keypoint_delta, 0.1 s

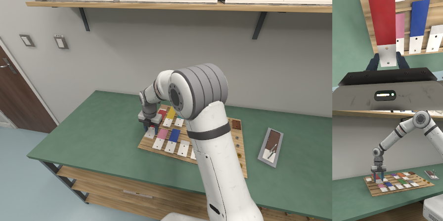R -80 590 521, -1 100 0, 94 1 -33, 49. Base. Camera 697, 0 65 76, 100 0 0

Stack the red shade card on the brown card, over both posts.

R560490491512501497489500501
